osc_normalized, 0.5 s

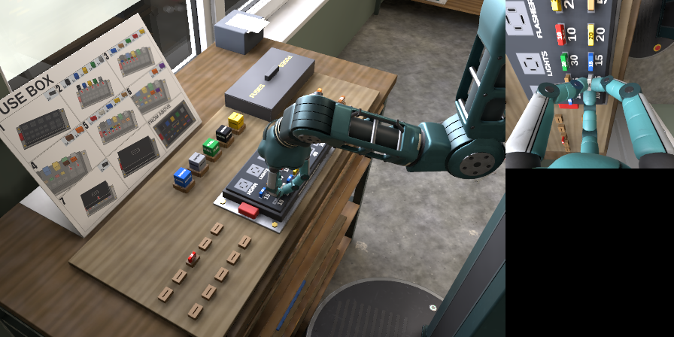R 362 27 60, 2 1 -100, -77 64 -1, 1, tips 0 -9 152, 8 5 151, -7 4 151. Base. Camera 192 638 756, 25 -66 -71, -94 -35 -1

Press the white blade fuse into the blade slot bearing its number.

[0.000, 0.000, 0.084, 0.000, 0.000, 0.000, 0.90, 0.000, -0.088, 0.032, 0.099, 0.058, 0.046, -0.102, 0.058, 0.048, 0.000, 0.000, 0.000]
